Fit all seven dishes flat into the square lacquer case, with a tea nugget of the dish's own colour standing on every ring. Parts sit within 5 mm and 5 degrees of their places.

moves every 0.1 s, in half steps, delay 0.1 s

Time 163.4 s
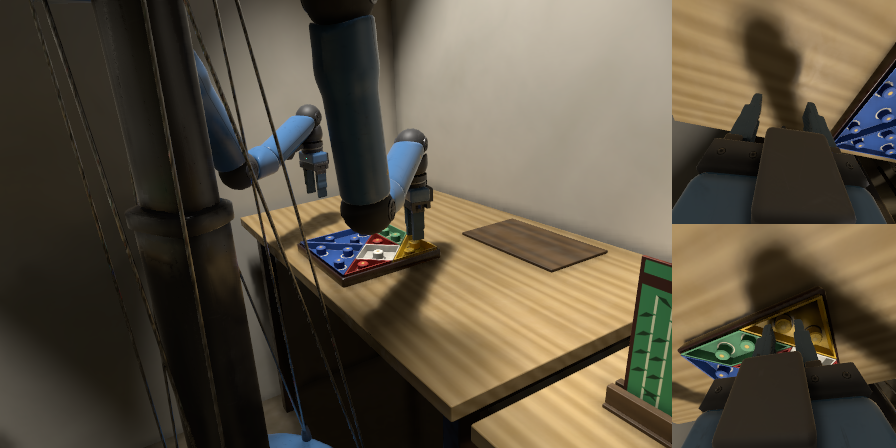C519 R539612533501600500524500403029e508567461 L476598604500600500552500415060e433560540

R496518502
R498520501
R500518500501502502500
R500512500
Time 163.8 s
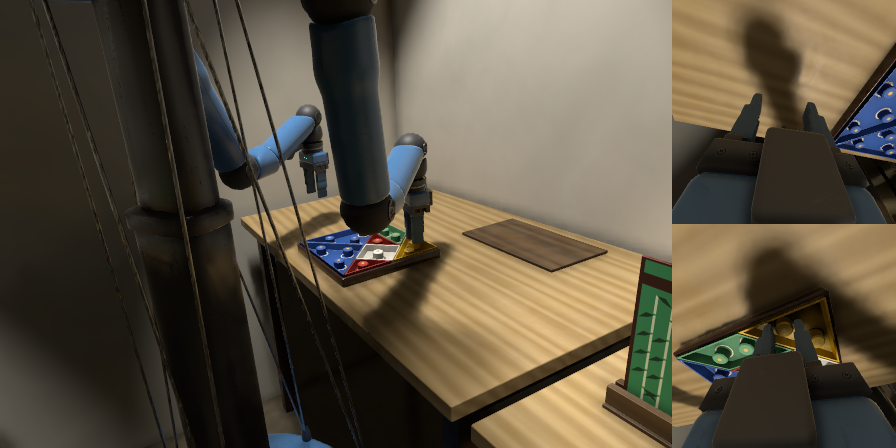C519 R539615533500600500524500403029e508567461 L476598605500600500552500415060e433560540

R499506498500500500500
R500504500
hold
hold
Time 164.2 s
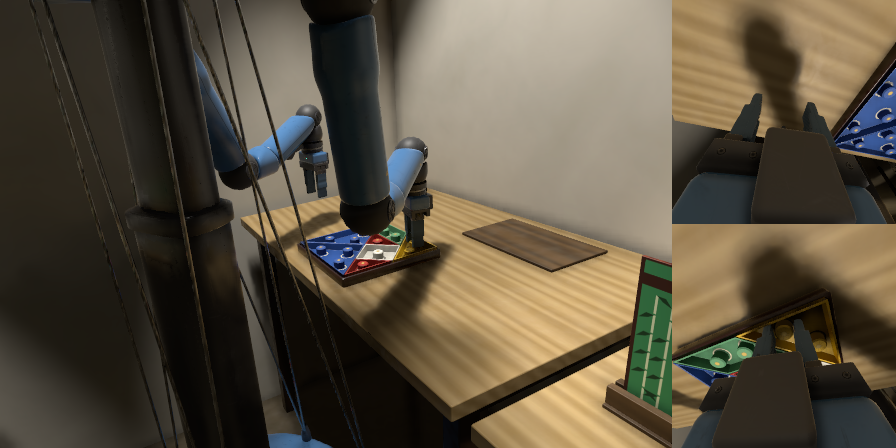C519 R539617533500600500523500403029e508567460 L476598604500600500552500415060e433560540

R500498500500500500494
hold
hold
hold
R500496500
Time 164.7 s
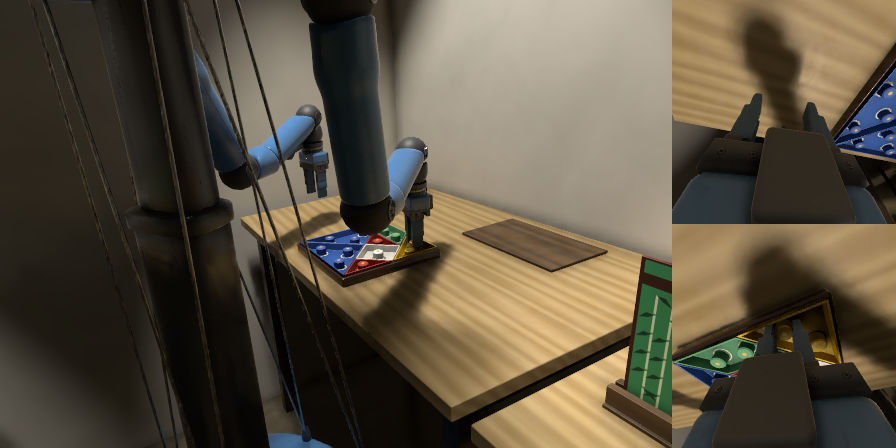C519 R539617533500600500523500403025e508567460 L476598605500600500552500415060e433560540

R499480498
R504464500
R529462507
R559468514
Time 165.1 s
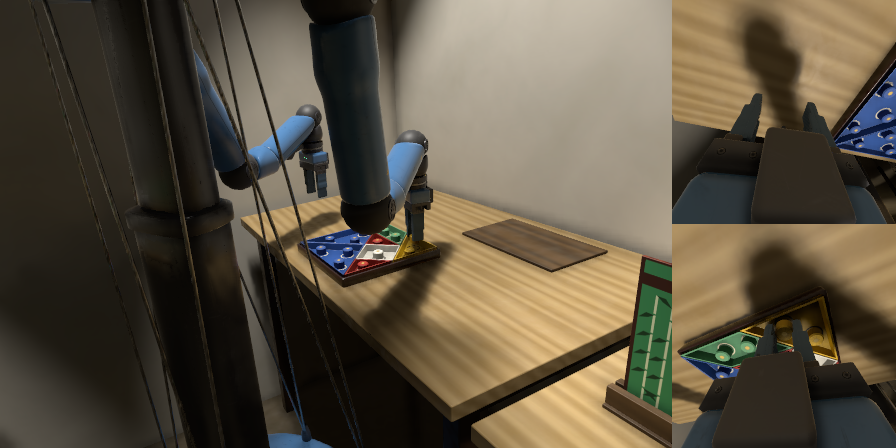C519 R540611534500600500523500403025e508567461 L476598604500600500552500415060e433560540

R585484518
R594498523
R570504517
R539502509
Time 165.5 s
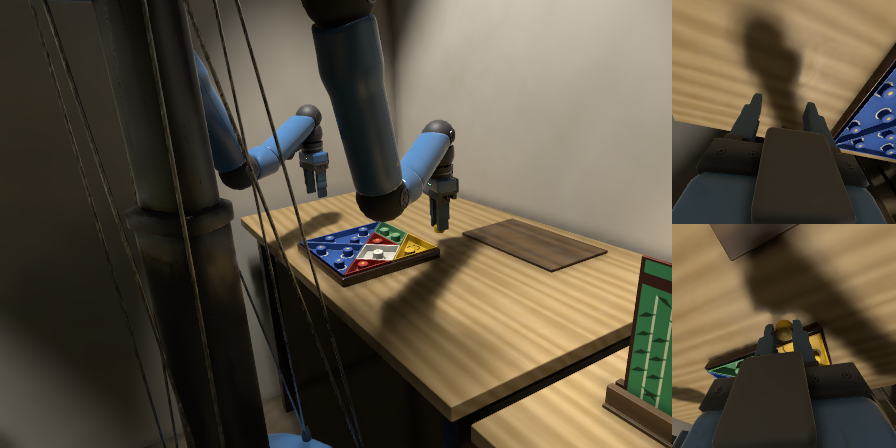C519 R558609538499600500523500403025e515565470 L476598605500600500552500415060e433560540

R515500503
hold
hold
hold
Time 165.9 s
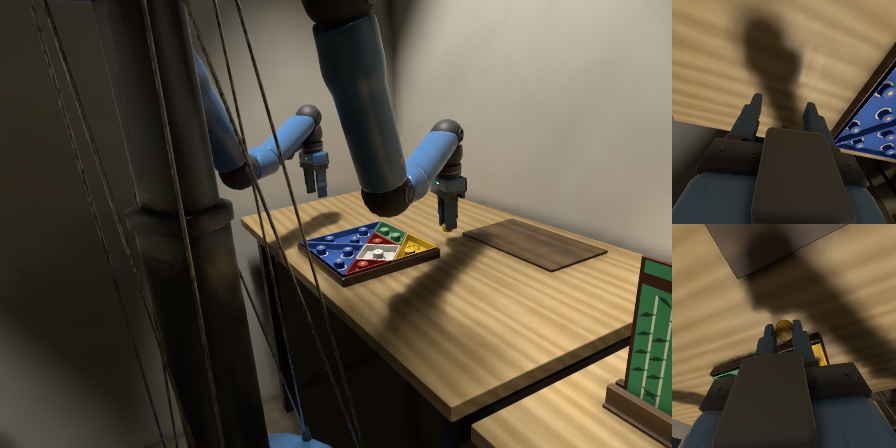C519 R561609539500600500523500403025e518564473 L475598604500600500552500415060e433560540

R468496492500506500500
R433494486500514500500
R409496478500518500500
R401500476500520500500
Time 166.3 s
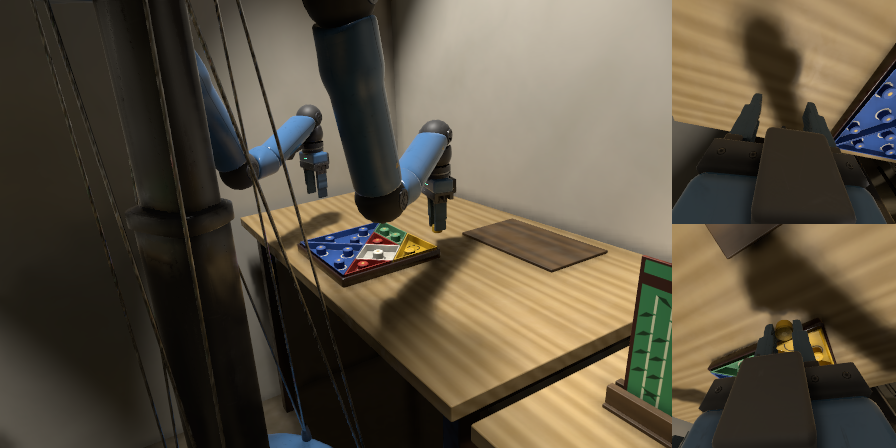C519 R552608537500600500517500401025e514565469 L476598605500600500552500415060e433560540

R424504481500514500500
R460504489498508501500
R486504496
hold
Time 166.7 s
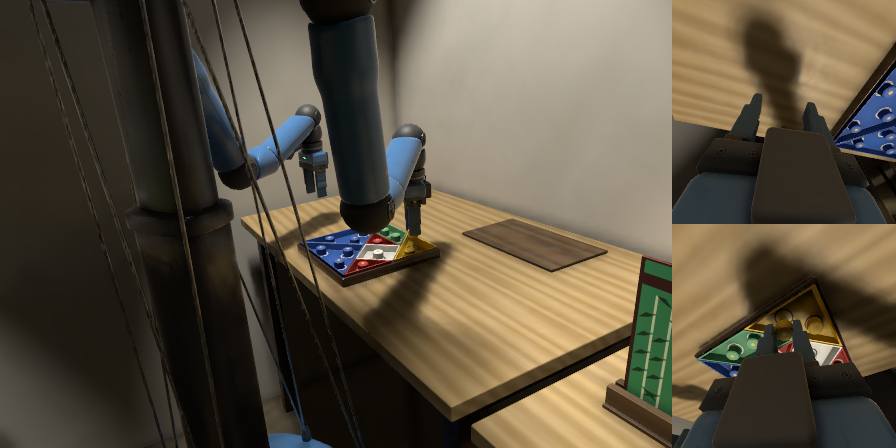C519 R538609533500600500507500400025e508567461 L475598604500600500552500415060e433560540

hold
hold
R498508501
R498520501
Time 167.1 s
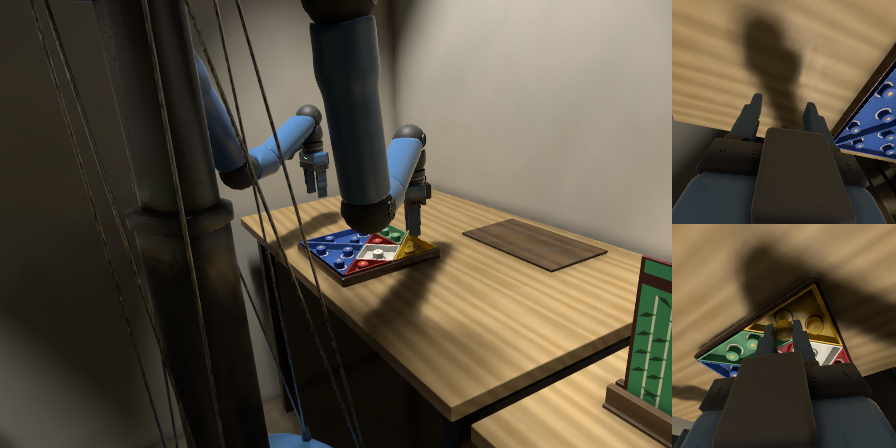C519 R538609533500600499507499400025e508567461 L476598605500600500552500415060e433560540

R500524500
R500524500
R500520500
R500516500
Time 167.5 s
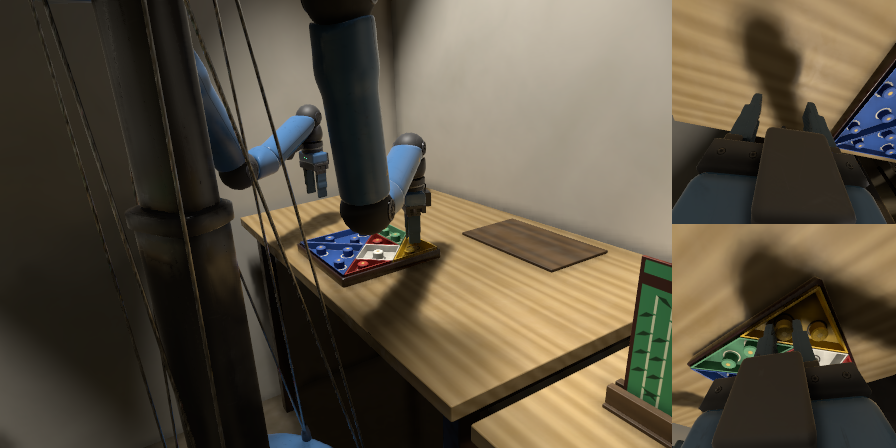C519 R538615533500600499507499400025e508567461 L476598605500600500552500415060e433560540

R499510498
R499506498502500499504
R500502500
R500498500
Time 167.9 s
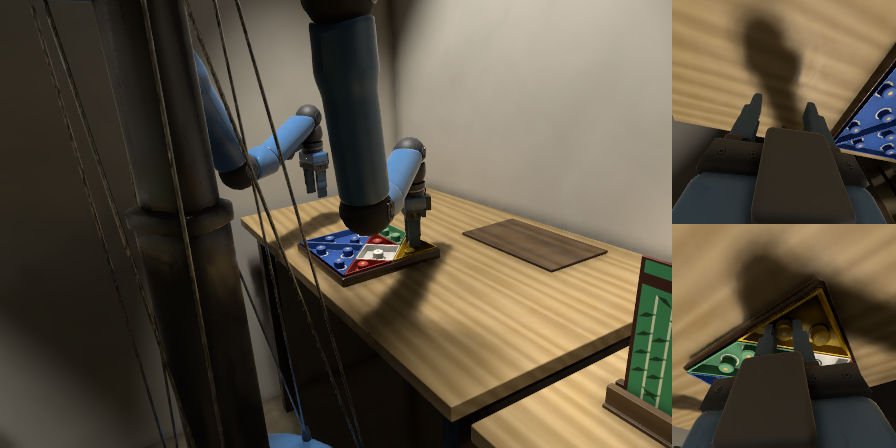C519 R538617533500600500507500400025e507568460 L476598604500600500552500415060e433560540

R500482500
R501464502
R506462511500492500500
R514466522500480500535
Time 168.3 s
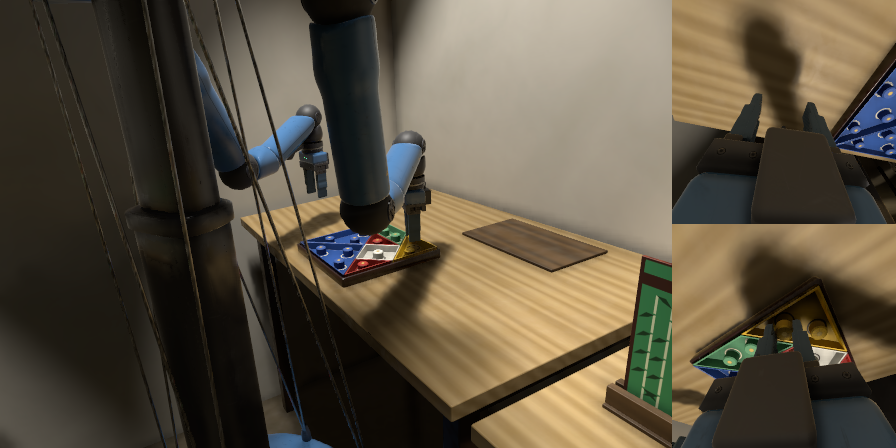C519 R538612533500600500508500400028e507567460 L476598605500600500552500415060e433560540

R529458550500458500500
R544450574500436500500
R547454579498432501500
R541466569498442501500
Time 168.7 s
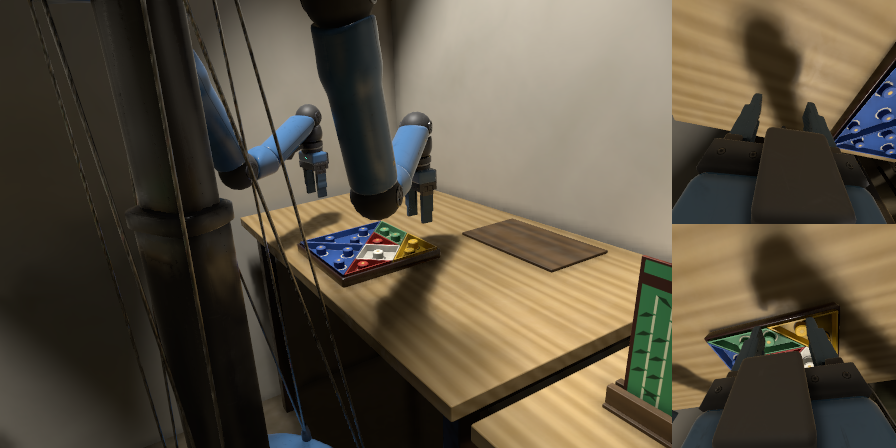C519 R545602546500600500544500410060e513565472 L476598604500600500552500415060e433560540

R527476547500460500500
R515486524502476499500
R505494509
hold
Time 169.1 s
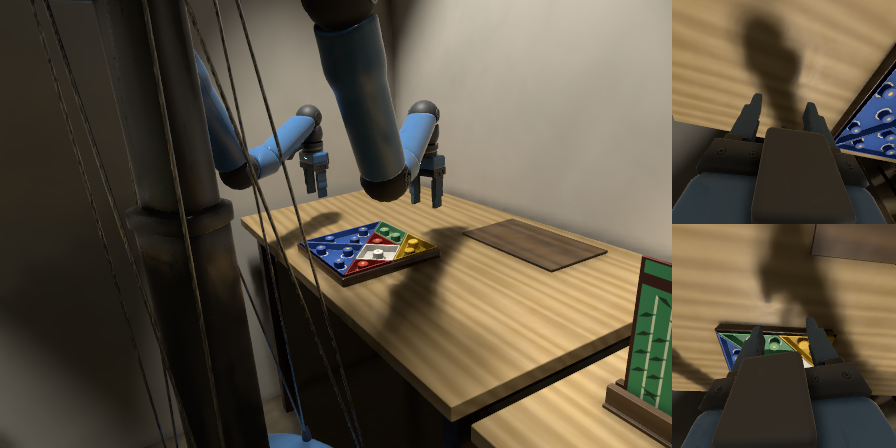C519 R551598555500600500566500425060e519560484 L476598605500600500552500415060e433560540

hold
R500500500500500500500
hold
hold
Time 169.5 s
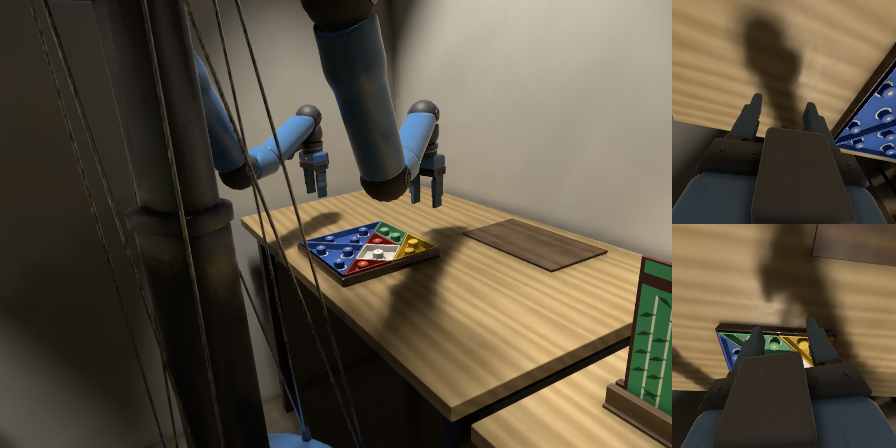C519 R551598555500600500566500425060e519559484 L476598605500600500552500415060e433560540

R499500498
hold
hold
hold
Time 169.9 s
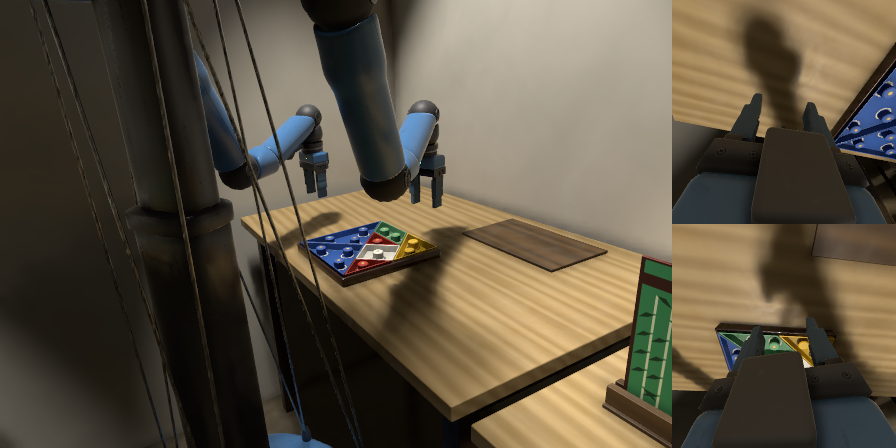C519 R550598555500600500566500425060e519559484 L476598604500600500552500415060e433560540

hold
hold
hold
hold
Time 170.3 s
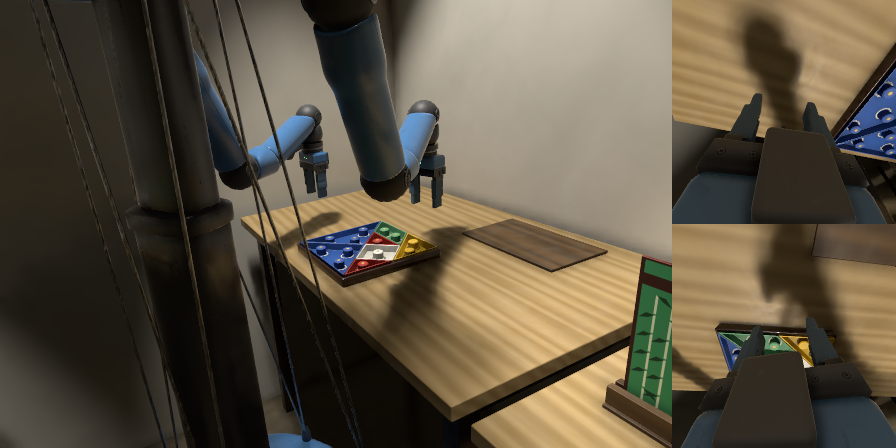C519 R551598555500600500566500425060e519559484 L476598605500600500552500415060e433560540

done
